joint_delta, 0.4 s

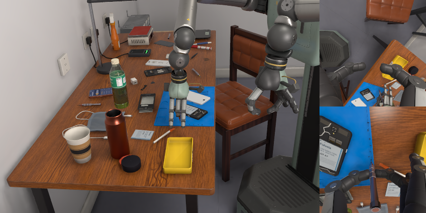R joints 106 13 -121 85 -65 15 104, 583 -81 61, 4 -3 -100, 53 85 0, 5, tips 0 -13 129, 23 81 144, 0 10 131, -23 81 144. L joints 137 55 -123 125 -77 14 -25, 473 288 217, 18 1 -98, 98 -2 18, 26, tips 0 23 129, 23 -102 129, 0 -21 131, -23 -102 129. Torso joints 631. Base. Camera 1066 996 770, -30 -81 -49, -92 39 -8

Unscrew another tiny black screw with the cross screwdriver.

R500500500500500500499495t500521483i500501500m500466468r500501500 L500500500500500500500501t500501500i500500500m500500500 B500500500
